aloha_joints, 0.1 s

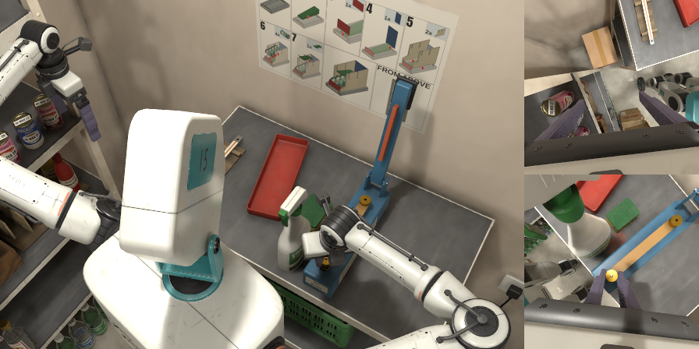R joints 101 35 -99 123 88 -72 39, 385 -55 106, 16 19 -97, 78 -63 0, 26. L joints 43 132 -40 99 121 -95 -18, 206 589 272, 0 0 -100, 0 -100 0, 128. Torso joints 397. Camera -146 -395 1253, 43 43 -79, 67 -74 -4
[0.744, 2.301, -0.704, 1.731, 2.108, -1.652, -0.313, 1.00, 1.770, 0.607, -1.726, 2.153, 1.528, -1.249, 0.675, 0.21, 0.397]

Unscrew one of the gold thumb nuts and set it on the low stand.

[0.745, 2.301, -0.704, 1.732, 2.108, -1.652, -0.312, 1.00, 1.731, 0.643, -1.695, 2.083, 1.644, -1.234, 0.100, 0.15, 0.397]
